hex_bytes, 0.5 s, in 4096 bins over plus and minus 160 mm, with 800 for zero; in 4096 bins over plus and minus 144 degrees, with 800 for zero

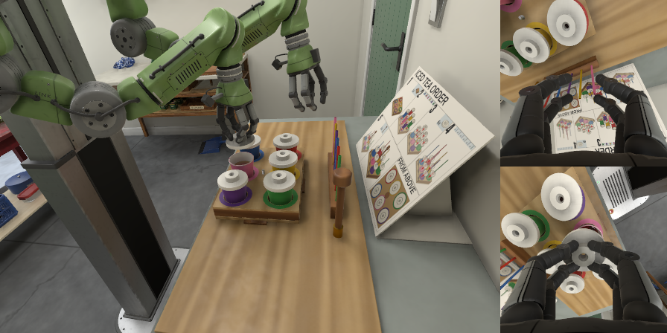R -70 334 659, 0 100 -1, -75 1 67, 12, tips 19 -14 145, 18 14 145, -18 13 145, -18 -14 145. L 136 297 728, 20 97 -16, 62 0 78, 34, tips 18 25 147, 18 -25 146, -18 -25 147, -18 25 146. Base. Camera 524, -7 55 83, 99 12 0

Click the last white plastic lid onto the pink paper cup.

7D68637FC800800800FFF7F77DB81180D83481880D84082280D7CB819800800800800800800B9C800800800800800800800800800800800800800800800
